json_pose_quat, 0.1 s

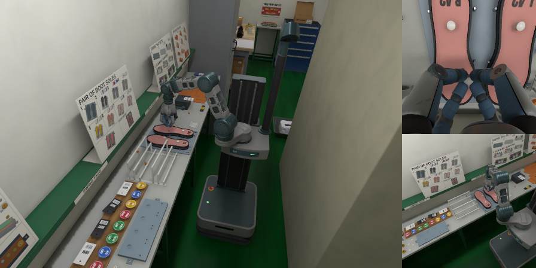R 84 -478 951, 0 1 -100, 72 -70 0, 12, tips 0 -16 157, 15 0 156, 0 15 157, -15 0 156. Base. Camera 1446 -18 1855, -81 -14 -56, -21 98 5
{"arm": {"position": [0.084, -0.478, 0.951], "rotation": [0.003, -0.921, -0.389, -0.003], "gripper": 0.012, "thumb": [0.000, -0.016, 0.157], "index": [0.015, 0.000, 0.156], "middle": [0.000, 0.015, 0.157], "ring": [-0.015, 0.000, 0.156]}, "base": [0.000, 0.000, 0.000]}

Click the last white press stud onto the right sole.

{"arm": {"position": [0.070, -0.490, 0.944], "rotation": [0.000, -0.921, -0.389, 0.000], "gripper": 0.000, "thumb": [0.000, -0.013, 0.155], "index": [0.007, 0.000, 0.153], "middle": [0.000, 0.008, 0.154], "ring": [-0.009, 0.000, 0.153]}}
